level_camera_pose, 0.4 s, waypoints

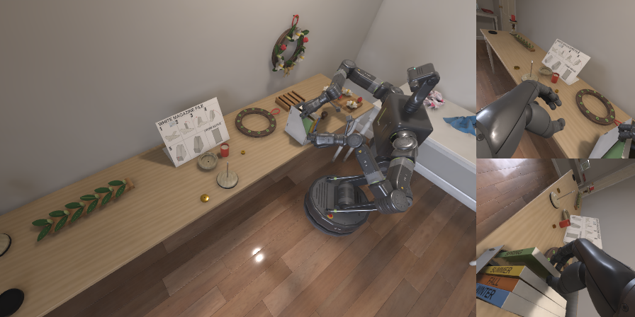R 467 950 1124, -25 91 34, -82 -1 -58, 15, tips 15 30 125, 24 60 126, 5 60 125, -10 43 56, -22 42 51. L 437 846 848, -17 62 77, 98 0 22, 24, tips 15 -27 124, 24 -66 126, 7 -67 126, -10 -40 66, -21 -39 59. Base. Camera 1961, 3 78 62, 100 -4 0
R617737531475591534418499442015t500500500i500500500m500500500r500500500l500500500 L609711462483562577598500522024t500500500i500500500m500500500r500500500l500500500 B500500500

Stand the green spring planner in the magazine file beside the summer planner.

R617733531475591534418500442018t500499499i500501500m500501500r500500501l501499501 L609711462483562577598500521025i499500500m500499499
